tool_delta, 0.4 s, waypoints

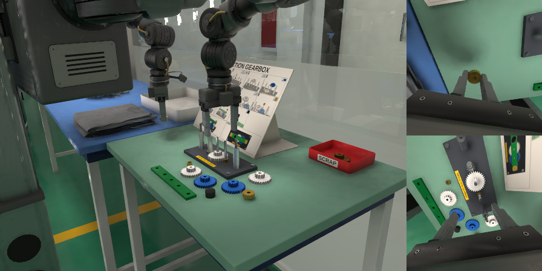R 37 296 884, 0 100 1, 89 0 45, 77. L -161 326 1146, 0 100 0, 14 0 -99, 28. Base. Camera 1220, -2 33 94, 100 5 0

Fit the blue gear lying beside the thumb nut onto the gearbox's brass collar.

R415475513500500494500 L500500500500500500472 B500500500
